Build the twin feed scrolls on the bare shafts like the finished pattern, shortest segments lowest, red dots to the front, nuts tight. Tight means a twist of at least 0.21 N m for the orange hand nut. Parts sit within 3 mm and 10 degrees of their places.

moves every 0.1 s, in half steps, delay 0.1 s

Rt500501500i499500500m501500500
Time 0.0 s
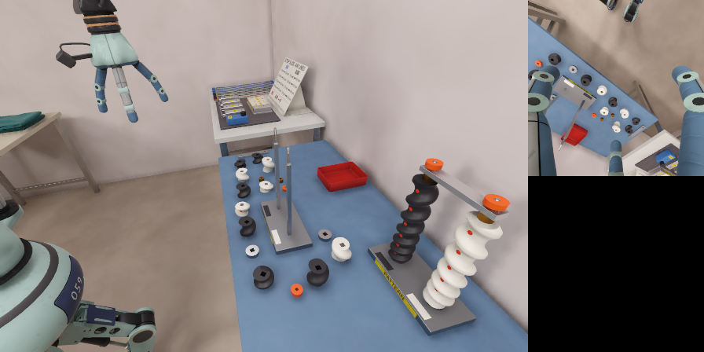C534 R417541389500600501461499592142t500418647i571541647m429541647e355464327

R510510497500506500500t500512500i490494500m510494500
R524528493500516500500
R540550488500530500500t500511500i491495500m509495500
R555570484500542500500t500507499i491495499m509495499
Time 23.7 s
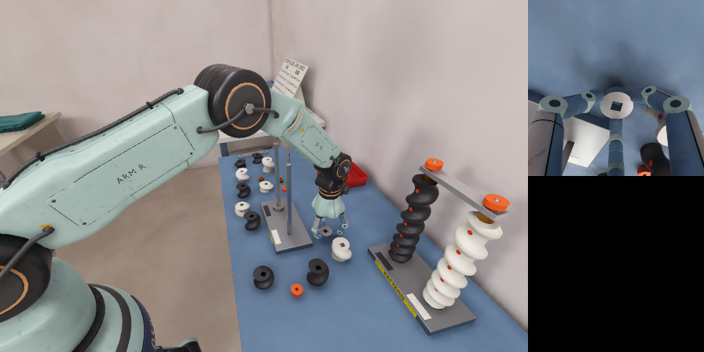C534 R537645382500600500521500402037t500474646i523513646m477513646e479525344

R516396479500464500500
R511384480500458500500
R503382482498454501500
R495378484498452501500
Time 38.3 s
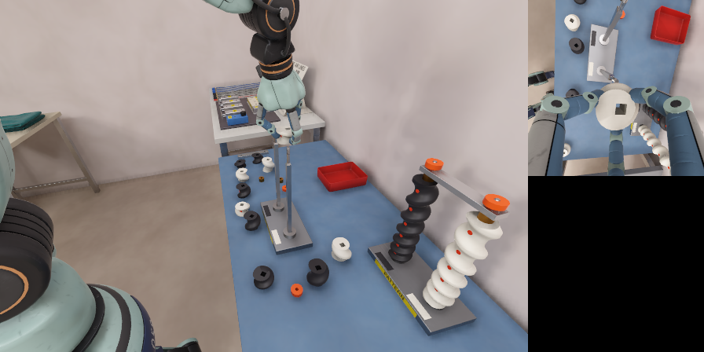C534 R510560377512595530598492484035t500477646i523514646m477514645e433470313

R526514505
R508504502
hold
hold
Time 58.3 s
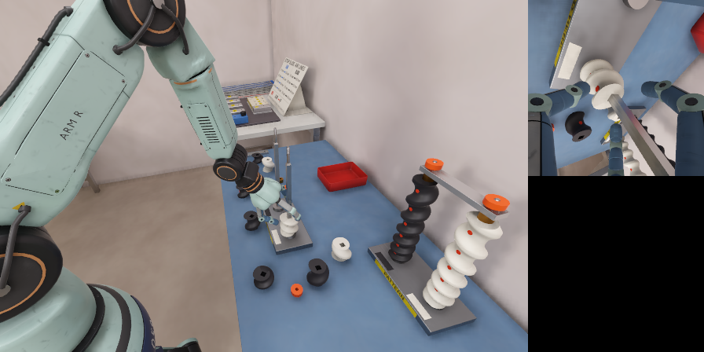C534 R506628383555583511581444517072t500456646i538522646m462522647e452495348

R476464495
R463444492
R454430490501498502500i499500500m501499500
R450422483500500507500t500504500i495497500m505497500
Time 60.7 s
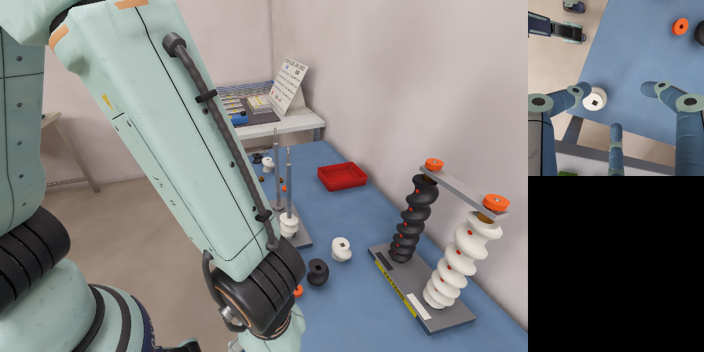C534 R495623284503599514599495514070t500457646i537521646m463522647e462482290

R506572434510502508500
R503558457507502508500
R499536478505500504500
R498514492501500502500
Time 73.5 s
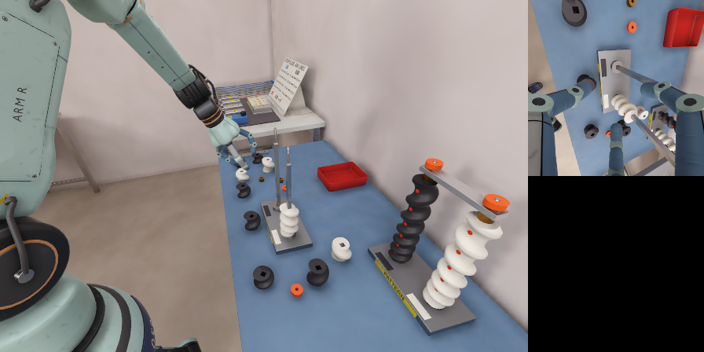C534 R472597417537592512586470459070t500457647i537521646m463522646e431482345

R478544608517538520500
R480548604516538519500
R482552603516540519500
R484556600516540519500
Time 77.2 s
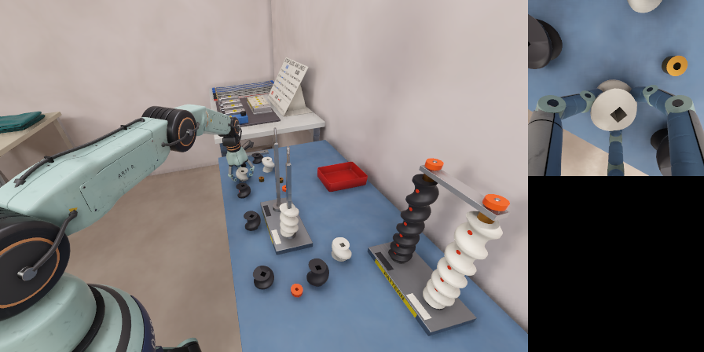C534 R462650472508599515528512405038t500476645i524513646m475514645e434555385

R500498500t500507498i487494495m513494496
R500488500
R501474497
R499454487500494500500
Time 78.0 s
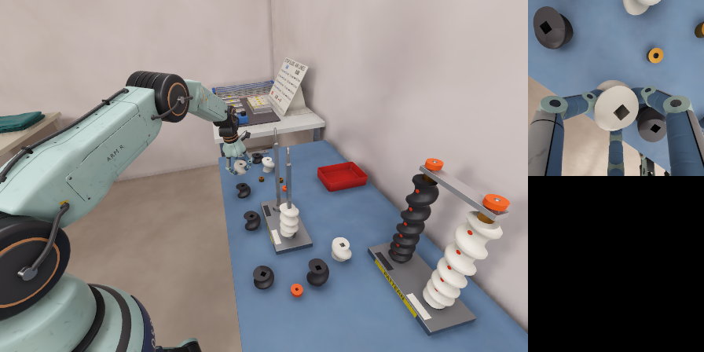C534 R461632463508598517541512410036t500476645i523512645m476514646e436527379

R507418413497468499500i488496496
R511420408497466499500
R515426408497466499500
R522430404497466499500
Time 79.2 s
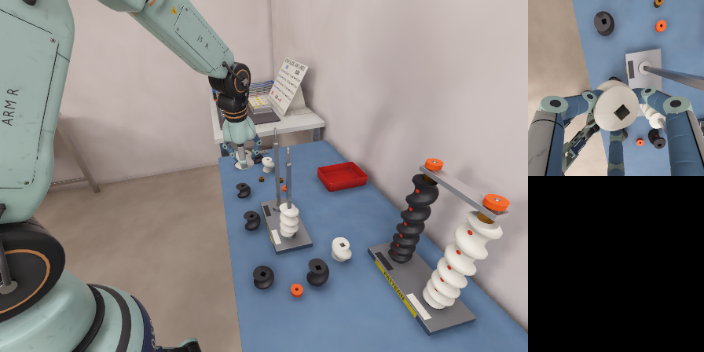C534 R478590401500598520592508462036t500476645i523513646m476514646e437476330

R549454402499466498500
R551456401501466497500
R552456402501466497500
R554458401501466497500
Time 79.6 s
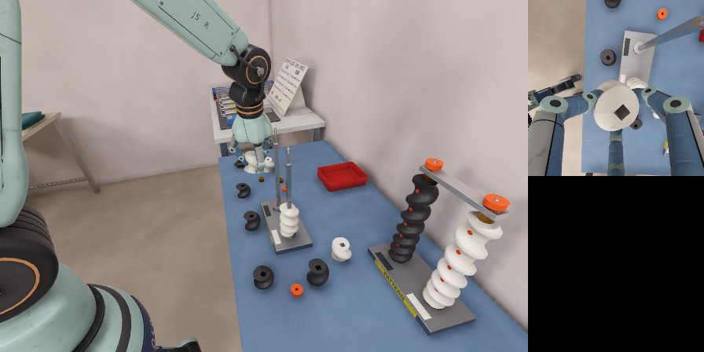C534 R488580380497598521599506487036t500477645i523513646m476514646e434471317

R556460402501468497500t500505499m514496495
R558464401501468497500
R561464402501466497500i487496495
R562466404501466497500t500505498
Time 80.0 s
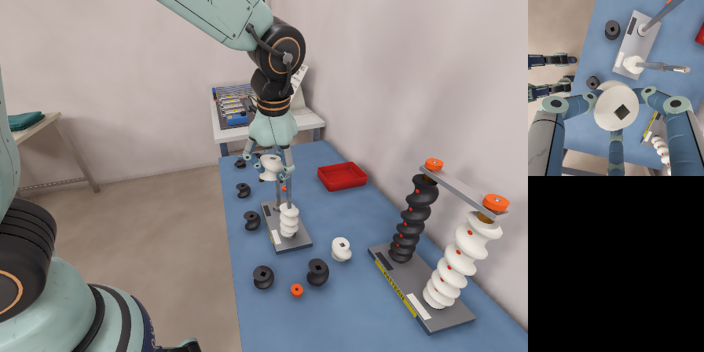C534 R500572358494597522599503512036t500476646i523513646m476514646e434469310

R564466403502466496500
R562470404502468496500
R564470400502466496500
R567472401502466496500
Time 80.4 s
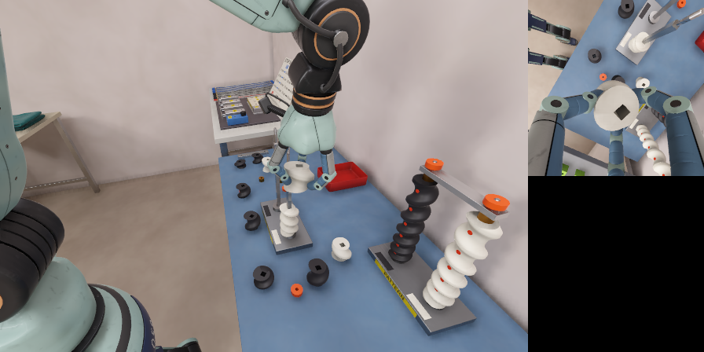C534 R513565337491597523593500536036t500477646i523513646m476514646e438470307

R568474402502468496500
R569476404502474496500m514495494
R569478404501480497500
R571480403502488499500i486497494
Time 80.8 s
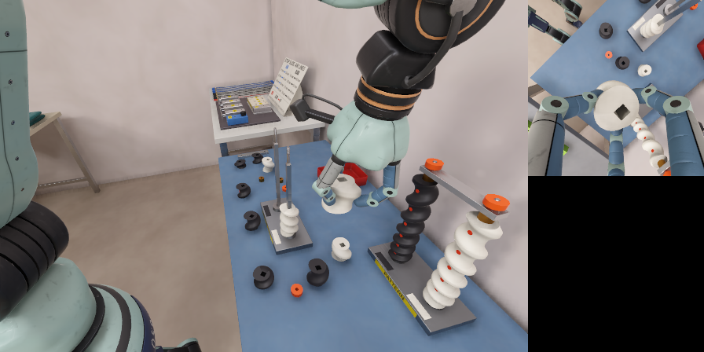C534 R527559315489597524584496554036t500477646i523513646m476514645e449475302

R570484406500494500500
R572486405
R572490409m514495495
R569502420
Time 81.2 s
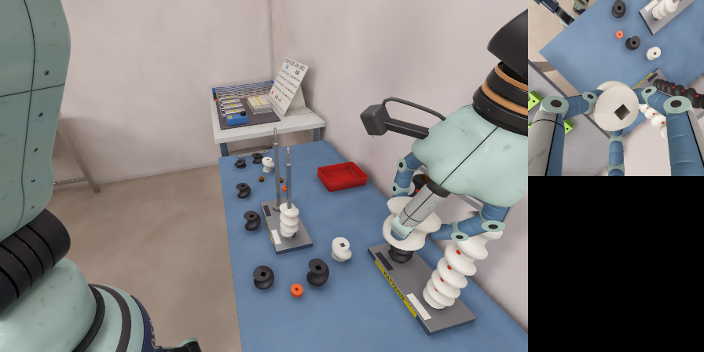C534 R542556294488596524582496557036t500477645i522514645m476514645e463483294

R560512437t500504499
R544518460
R528520481
R513514495t500504498
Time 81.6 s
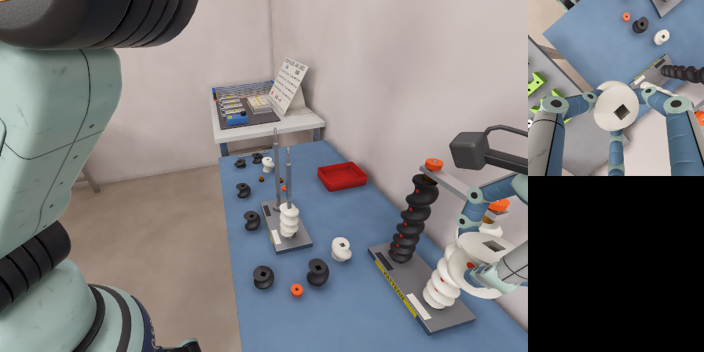C534 R552560285488597523582496557036t500476646i522514645m476514645e474493289

hold
hold
Rm515495495
Ri486497495
B500502500
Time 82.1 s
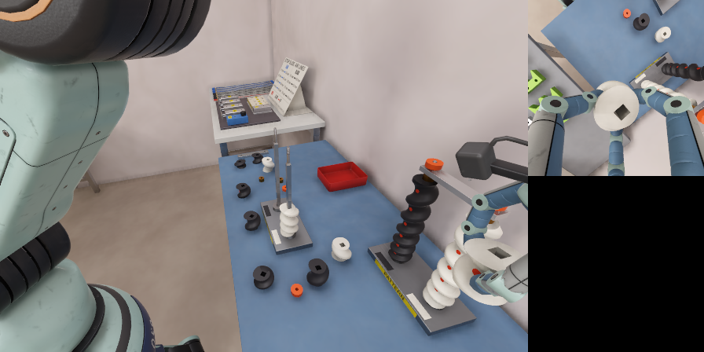C534 R552560285489597523582496557036t500476645i522514645m476514645e474493288

B501505500
Rt500504499 B502508500
B503511500
B503514500
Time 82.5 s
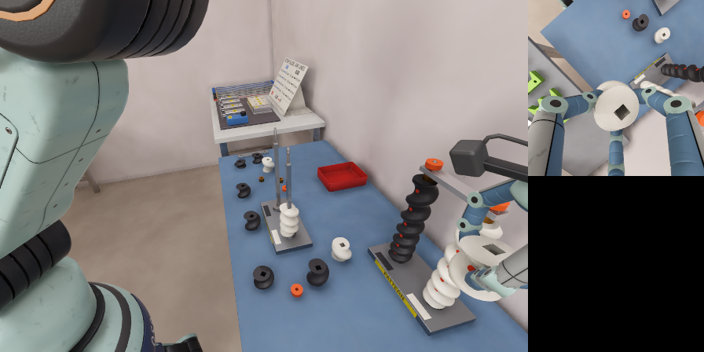C534 R551560287489597523582496556036t500476645i522514645m476514645e473493292

B504516500
B504519500
B505523500
B506525500
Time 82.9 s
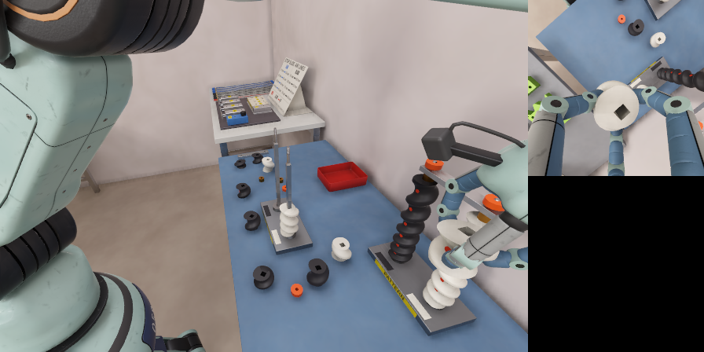C534 R549561294489597523582496556036t500476646i522514645m476514645e470493300

B506527500
B507530500
B507532500
B508534500
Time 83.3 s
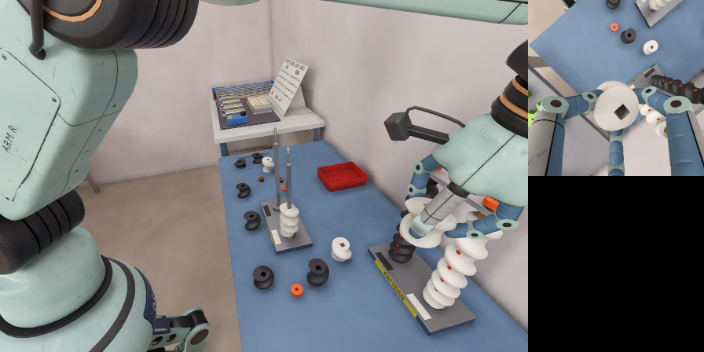C534 R545561306489597523582496556036t500476646i522514645m476514645e466493312

Rt500503499 B508535500
B508536500
B509537500
B509538499
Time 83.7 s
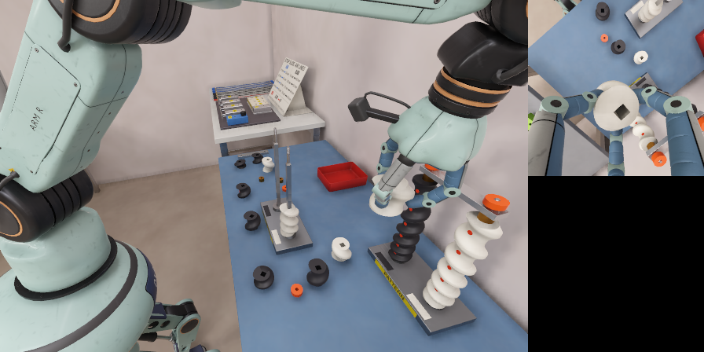C534 R539560321489597523582496556036t500476646i522514645m476514645e460493327

Rm515496494 B509539499
B509539500
B509539500
Rm515496495 B509540500
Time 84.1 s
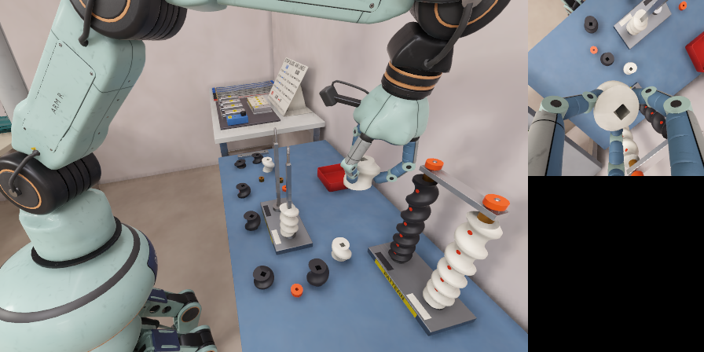C534 R534560338489597523582496556036t500476646i523514645m476514645e454493344

Ri485497494m514496495 B509539500
B509539500
B508537500
Rm515496495 B508536500
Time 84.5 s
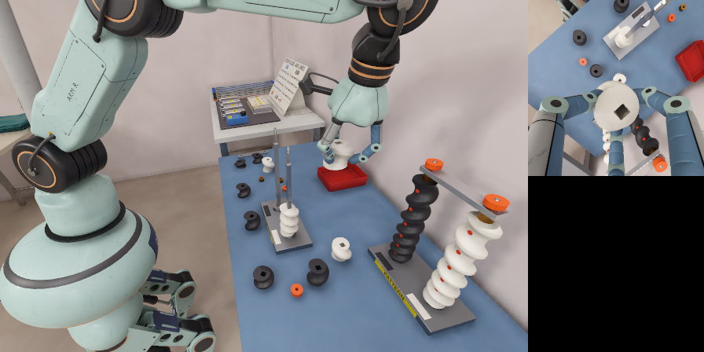C534 R528560354489597523583496556036t500476646i523514645m476514645e449493360

B508535500
B508533500
B507531500
B506528500
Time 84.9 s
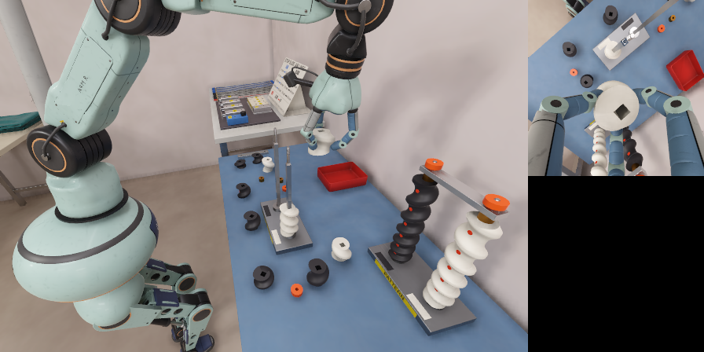C534 R523560369489597523583496556036t500476646i523514645m476515645e444493374

B506527500
B506525500
B505522500
B504519500
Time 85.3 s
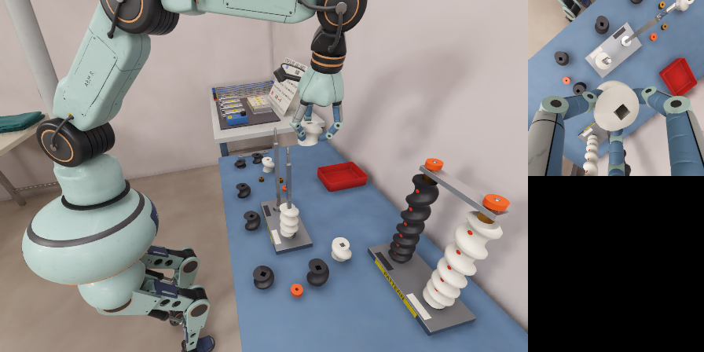C534 R519560380489597523583496556036t500476646i523514645m476515645e440493384

B504515500
B503512500
B502510500
B501507500
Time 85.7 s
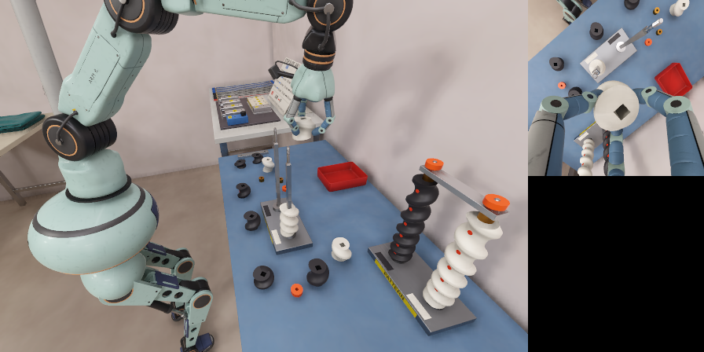C534 R517560386489597523583496556036t500476646i523514645m476515645e438493390

B501504500
hold
hold
hold
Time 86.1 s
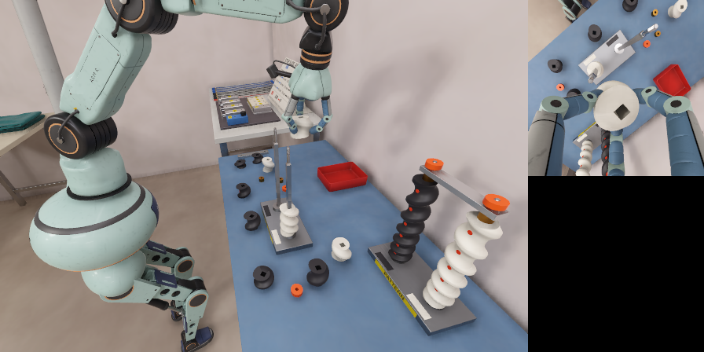C534 R516560387489597523583496556036t500476646i523514645m476515645e438493391

hold
hold
hold
R491502493503500501500
R481504488506500503500
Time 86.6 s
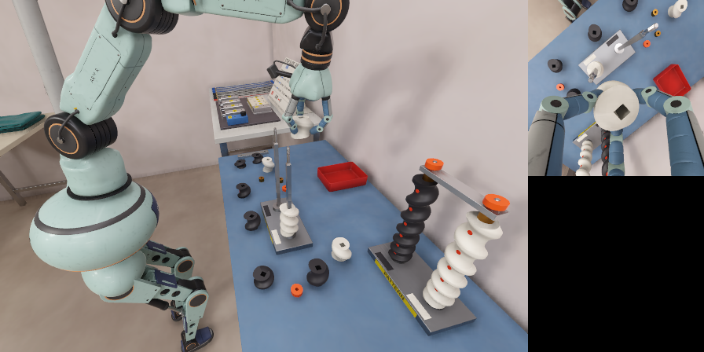C534 R516561387489597523582496556036t500476646i523514645m476515645e437493391

R471506482512500505500
R467510480513500506500
R471514482512500505500
R477516488509500504500
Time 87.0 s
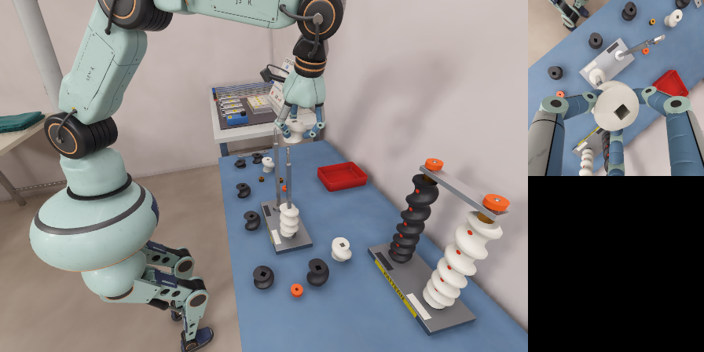C534 R510562383486594531583494556036t500476646i523514645m476515645e435491388

R487518494
R496520498501500502500
R499528498
R500538500
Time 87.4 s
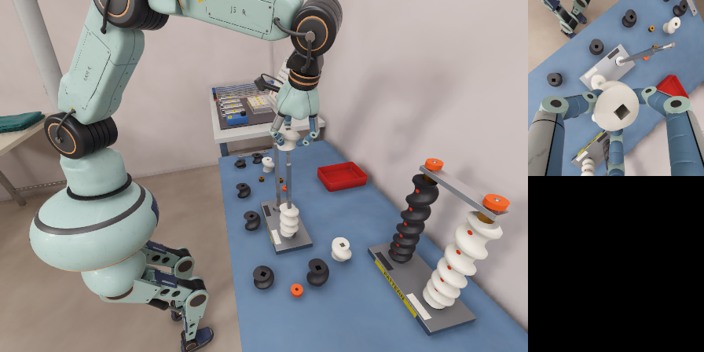C534 R508567382484593534583493556036t500476646i523514645m476515645e436491387

R500544500
R500546500
R500540500
R500536500
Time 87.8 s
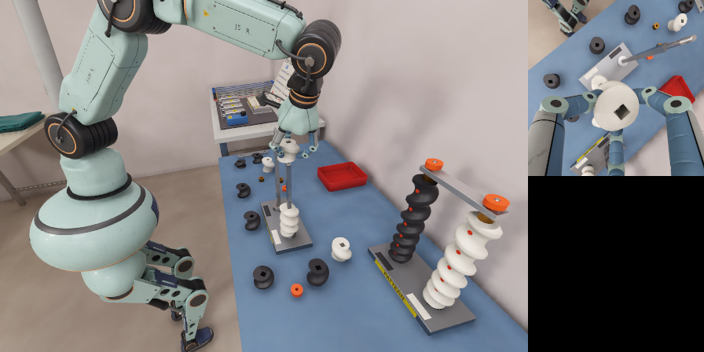C534 R508576382484593534583494556036t500476646i523514645m476515645e438493386

R501532502
R504528502t500502499i489497496m511497496
R505522504t500501500i496499499m504499499
R507518505t500499500i501501500m499501500
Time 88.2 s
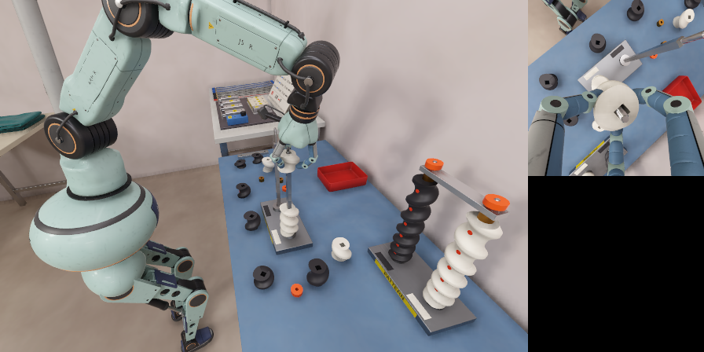C534 R508583382484593534583494556037t500475646i523513645m476514645e439495386

R509518507t500498500i503503500m497503500
R510516508t500497499i504504500m495504500
R508516509501500497500t500490500i509506501m490506501
R507514508500500496500t500490499i508504501m493503501
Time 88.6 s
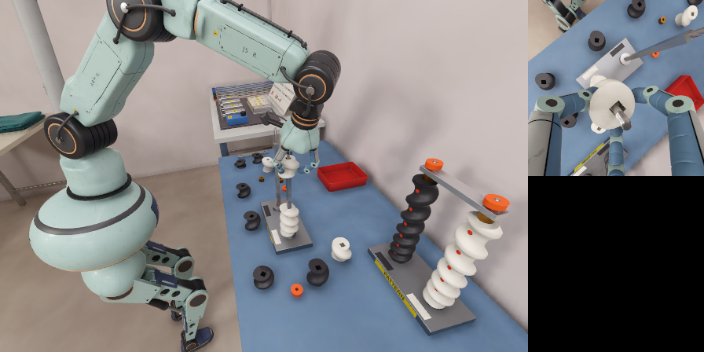C534 R509586383484593534583494556047t500468647i526516645m473516645e441497386

R503510505500502488500t500491500
R501504502501506481500
R496498500499508475500
R495496499498508469500
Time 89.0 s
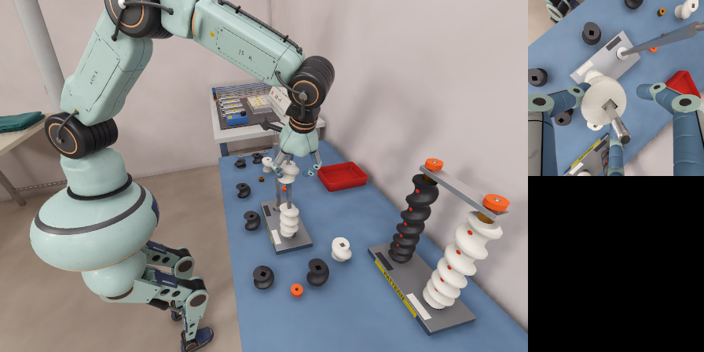C534 R510588384495594534583485553063t500457646i532519646m467519646e436492388

R494494497499506466500t500501500
R492494498499508466500t500502500
R492496498500508468500t500503500
R493498500500508468500t500503500
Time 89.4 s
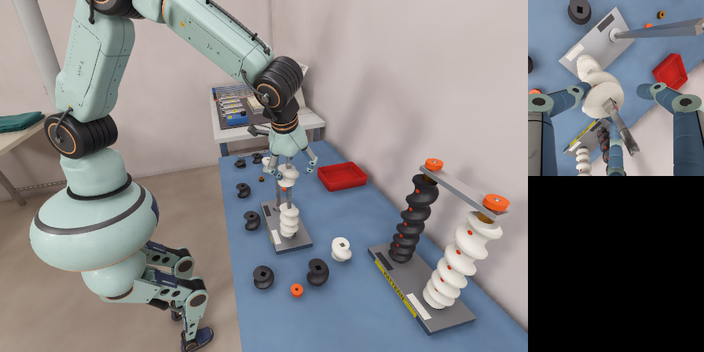C534 R509587383521592533580465549063t500458647i533519646m467519646e426482390

R493502500500508468500t500504499
R490508499500506468500
R492528498500506477500t500504499
R496550498499504487500t500503500
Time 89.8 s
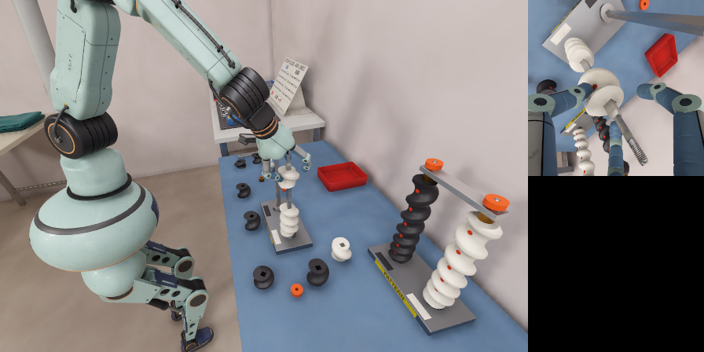C534 R508588383543585531572447545061t500460646i533519646m467519646e420479391

R500570500499502494500
R500576500
R500566500t500502500
R500550500
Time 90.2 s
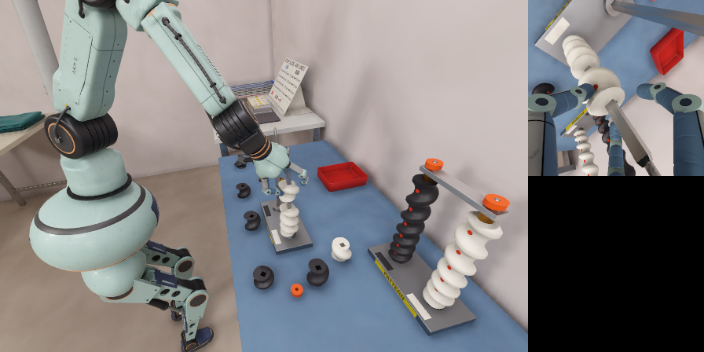C534 R508603382547583529571445544060t500461646i533519646m467519646e428485388

R500534500
R500520500t500502500
hold
hold
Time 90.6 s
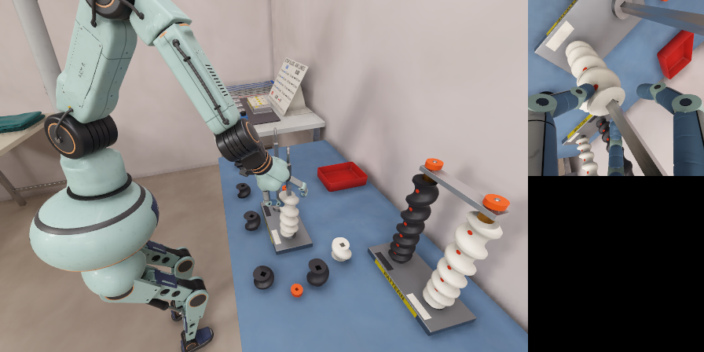C534 R508610382547583529571445544060t500462646i533519646m467519646e431487387

hold
R497498499t500495500i505503500m495503500
R495498499t500494500
R494498497t500493500
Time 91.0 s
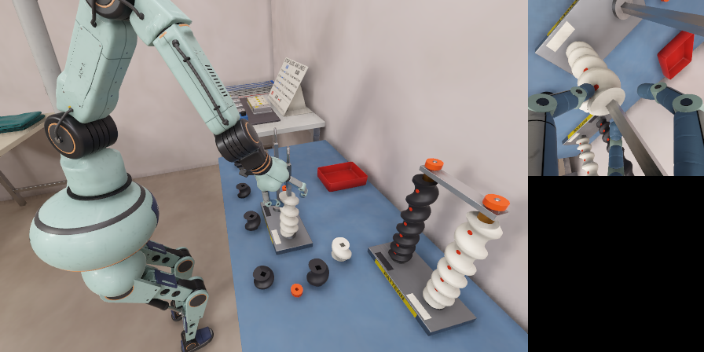C534 R508609382547583529571445544067t500459647i536520646m464520646e431487387

R493496495502500499500t500497500
R493496495
R494496494
R496498498
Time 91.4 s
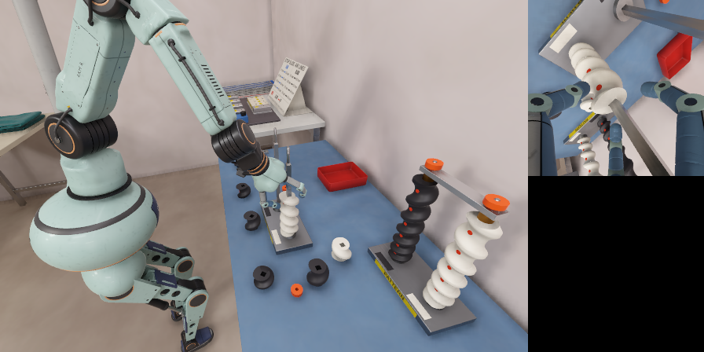C534 R506609381547583530570444544071t500456647i537521646m463521646e430486387

hold
hold
hold
R491484493
R481464488
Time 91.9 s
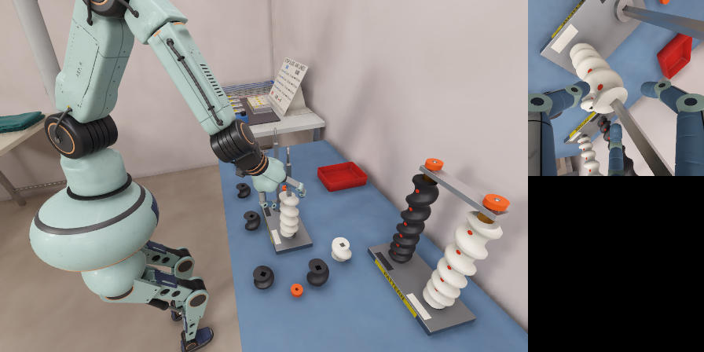C534 R506608381547583530570444544071t500456647i537522646m463521646e429485387

R468446481
R460432475498498501500t500501500i499500500
R453422474496494500500t500504500i495497500m505497500
R449418481492488498500t500501500i500500501m500500501
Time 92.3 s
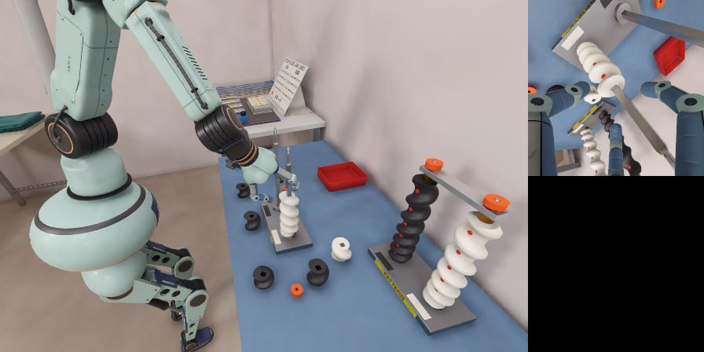C534 R498595376547583530570444545071t500456647i537522646m463521646e416476389

R443422501486476496500i501500500
R439432526480466498500t500499500
R441454558476458498500m499501500
R445476583473450497500
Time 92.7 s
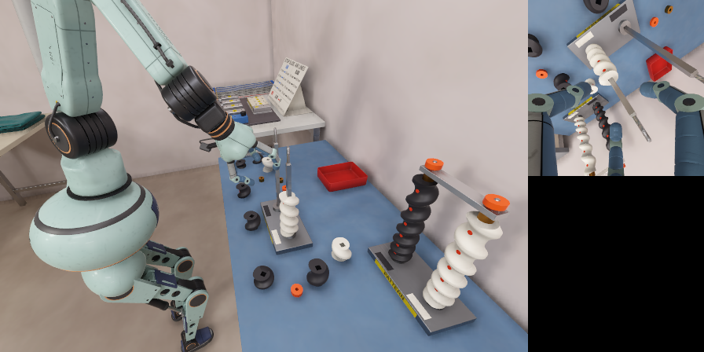C534 R486579379544585528558449564070t500457647i537521646m463521647e398468397

R450498601473448497500
R457512609475448496500
R465522611476446495500
R468528611479446496500
